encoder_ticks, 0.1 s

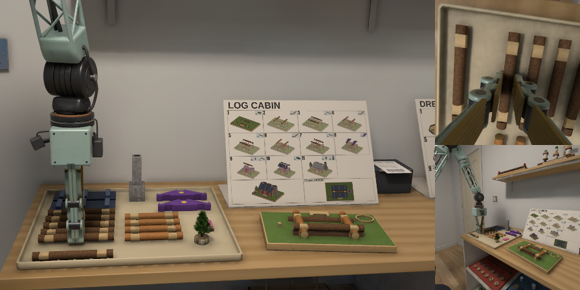R joints 21 24 135 0 20 70, 512 -183 855, 0 0 -100, 100 -2 0, 17. Torso joints 18. Base. Camera -664 -278 1355, 95 -17 -25, -17 -98 3
2284,2326,3586,2048,2281,2848,17,18,0,0,2048

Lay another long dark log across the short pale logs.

2303,2307,3558,2049,2328,2829,10,18,0,0,2048
